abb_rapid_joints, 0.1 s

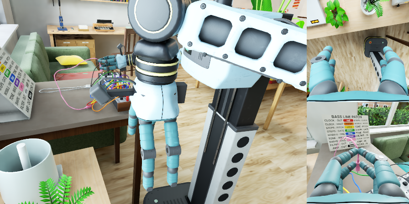R joints -53 27 29 131 -13 -12 141, 410 -442 197, 96 -19 -19, -19 -98 4, 0, tips 19 -6 132, 19 7 132, -19 11 130, -19 -11 131. L joints 90 88 -77 122 -83 101 -55, 367 362 291, 0 0 -100, 0 -100 0, 112, tips 19 66 131, 19 -66 131, -19 -66 131, -19 66 131. Torso joints 758. Base. Camera 453 622 525, -28 -85 -46, -96 27 8
T_ROB_R: MoveAbsJ [-52.7,27.2,29.3,130.9,-12.6,-11.8,141.0], vmax, fine, tool0;
T_ROB_R: g_MoveTo 0.0;
T_ROB_R: Set_thumb [19.0,-5.6,132.0];
T_ROB_R: Set_index [18.6,7.3,132.0];
T_ROB_R: Set_middle [-18.6,10.6,130.5];
T_ROB_R: Set_ring [-18.6,-10.8,130.8];
T_ROB_L: MoveAbsJ [90.1,88.1,-77.5,122.4,-83.1,100.7,-55.1], vmax, fine, tool0;
T_ROB_L: g_MoveTo 111.7;
T_ROB_L: Set_thumb [18.6,66.1,131.0];
T_ROB_L: Set_index [18.6,-66.1,131.0];
T_ROB_L: Set_middle [-18.6,-66.1,131.0];
T_ROB_L: Set_ring [-18.6,66.1,131.0];
Set_torso [757.7];
Set_base [0.0,0.0,0.0];

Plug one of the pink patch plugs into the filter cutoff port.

T_ROB_R: MoveAbsJ [-62.3,24.6,40.1,120.3,-10.4,19.3,144.7], vmax, fine, tool0;
T_ROB_R: Set_thumb [18.9,17.8,118.3];
T_ROB_R: Set_index [18.6,-26.1,110.3];
T_ROB_R: Set_middle [-18.6,-19.5,112.6];
T_ROB_R: Set_ring [-18.6,19.5,112.1];
T_ROB_L: MoveAbsJ [90.1,88.1,-77.5,122.5,-83.1,100.7,-55.0], vmax, fine, tool0;
